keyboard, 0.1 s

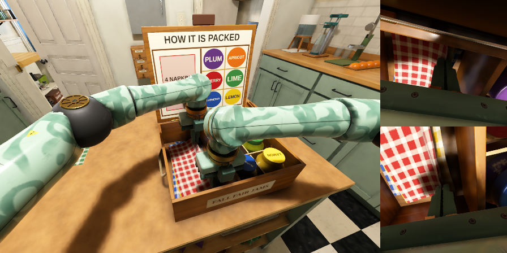R 72 382 226, 0 100 0, 96 0 27, 2. L 18 384 407, -1 100 1, 96 1 28, 2. Base. Head 0 38. Camera 437, 0 62 79, 100 0 0

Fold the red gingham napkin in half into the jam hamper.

R> x2 L> x2
